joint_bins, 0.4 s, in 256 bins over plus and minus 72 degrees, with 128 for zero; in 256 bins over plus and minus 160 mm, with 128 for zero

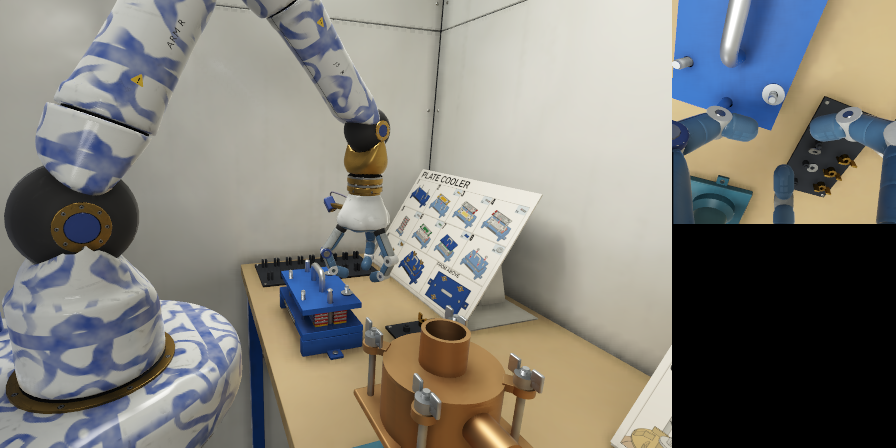R joints -3 21 2 115 -1 43 30, 464 32 974, 1 0 -100, 91 -41 1, 46, tips 0 -31 133, 27 15 133, -27 15 133. Torso joints 575. Base. Camera 53 -462 1232, 56 79 -25, 82 -57 2

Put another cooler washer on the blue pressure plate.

136 149 117 114 137 122 146 83 128 128 128 128 128 128 128 128 128 128 128 128 128
